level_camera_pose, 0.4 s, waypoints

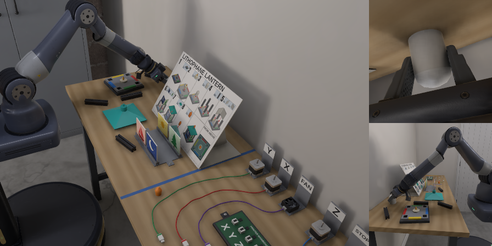R -31 817 1433, 71 69 13, -19 0 98, 45. Base. Camera 850, 3 59 80, 100 -5 0
R492704608571569513481500598045 B500500500

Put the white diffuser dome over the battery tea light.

R491699609571569513481500598038
